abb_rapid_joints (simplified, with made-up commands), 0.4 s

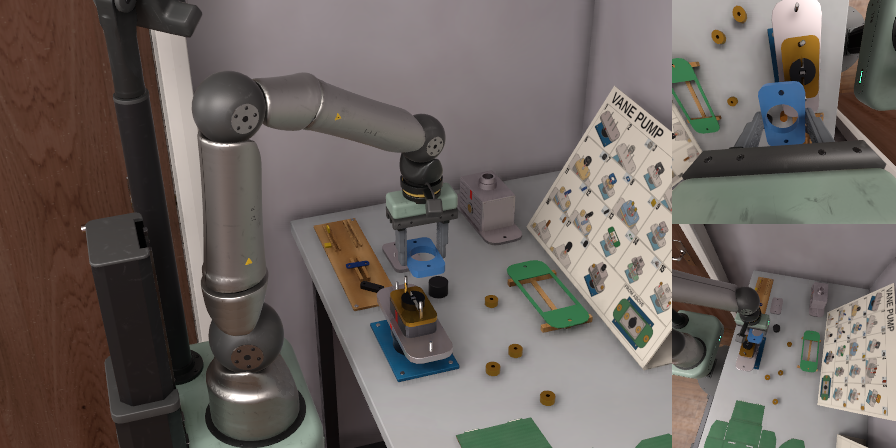R joints 10 -3 28 124 2 59 -71, 369 115 1016, 0 0 -100, -100 2 0, 58. Torso joints 461. Base. Camera -107 -1229 1993, 20 82 -54, 96 -27 -5
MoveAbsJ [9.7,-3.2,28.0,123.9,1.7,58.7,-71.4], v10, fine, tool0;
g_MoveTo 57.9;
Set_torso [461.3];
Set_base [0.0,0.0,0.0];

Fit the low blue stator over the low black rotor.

MoveAbsJ [12.3,-10.3,22.1,130.7,4.6,58.7,-82.6], v200, fine, tool0;
g_MoveTo 47.6;
Set_base [0.0,-0.3,0.0];
